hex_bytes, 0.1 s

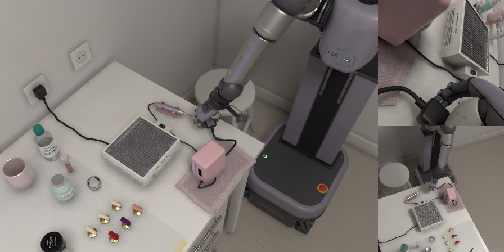R 62 975 746, 21 93 31, -94 28 -19, 31, tips 13 16 105, 20 60 105, 5 60 106, -8 36 47. Camera 1029, 0 80 60, 100 1 0

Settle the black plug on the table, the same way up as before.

80180280B7E1866791CB2800800800800800800800800800800800800
